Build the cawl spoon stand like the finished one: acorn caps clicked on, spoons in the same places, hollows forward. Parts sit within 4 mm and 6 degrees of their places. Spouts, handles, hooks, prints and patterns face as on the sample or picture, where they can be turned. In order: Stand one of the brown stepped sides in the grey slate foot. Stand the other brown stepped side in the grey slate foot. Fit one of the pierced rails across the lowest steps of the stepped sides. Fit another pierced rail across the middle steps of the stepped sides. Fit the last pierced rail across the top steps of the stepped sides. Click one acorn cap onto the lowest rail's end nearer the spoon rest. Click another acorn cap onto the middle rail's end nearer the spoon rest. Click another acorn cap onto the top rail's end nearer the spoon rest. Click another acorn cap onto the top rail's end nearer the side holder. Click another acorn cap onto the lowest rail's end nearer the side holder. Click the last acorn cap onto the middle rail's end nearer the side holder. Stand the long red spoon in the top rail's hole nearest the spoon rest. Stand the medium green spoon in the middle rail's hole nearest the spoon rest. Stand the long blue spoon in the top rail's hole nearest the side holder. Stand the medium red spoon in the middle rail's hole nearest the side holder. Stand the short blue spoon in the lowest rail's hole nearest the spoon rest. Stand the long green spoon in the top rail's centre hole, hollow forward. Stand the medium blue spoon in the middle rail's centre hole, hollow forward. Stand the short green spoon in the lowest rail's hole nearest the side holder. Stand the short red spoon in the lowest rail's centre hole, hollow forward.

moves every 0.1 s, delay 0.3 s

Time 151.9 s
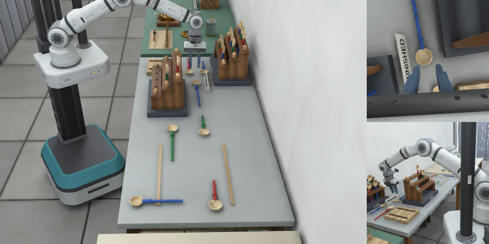C537 R517757707500596471400501501030e429668727

hold
hold
hold
R500509497
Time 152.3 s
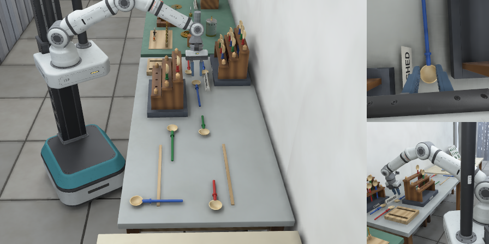C537 R519763700503593464400501493030e431672726

R500519493
R500526490
R501525490
R500521492
